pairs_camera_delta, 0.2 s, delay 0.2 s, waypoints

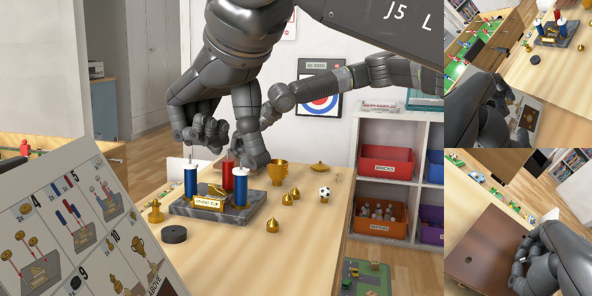R 70 38 1244, 1 97 25, -94 -8 33, 0, tips 17 37 106, 19 53 108, 6 43 73, -10 40 65, -21 39 59. L 11 16 436, 12 94 32, 54 21 -81, 29, tips 16 -16 107, 16 -77 108, 6 -44 74, -10 -40 66, -21 -39 60. Base. Camera 1125, 0 -97 -25

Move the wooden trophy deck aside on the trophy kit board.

R: position x=+1 y=-17 z=-5 rotation rx=+0.0 ry=+0.4 rz=+0.5 thumb thumb_x=+3 thumb_y=+16 thumb_z=-10 index index_x=+3 index_y=-15 index_z=-11 middle middle_x=+0 middle_y=+0 middle_z=-4 ring ring_x=+0 ring_y=+0 ring_z=-4 little little_x=+1 little_y=+0 little_z=-4 | L: position x=+0 y=+0 z=+0 grip=+1 thumb thumb_x=+0 thumb_y=+0 thumb_z=+0 index index_x=+0 index_y=+0 index_z=+0 middle middle_x=+0 middle_y=+0 middle_z=+0 ring ring_x=+0 ring_y=+0 ring_z=+0 little little_x=+0 little_y=+0 little_z=+0 | base forward=+0 left=+0 turn_left=+0.0
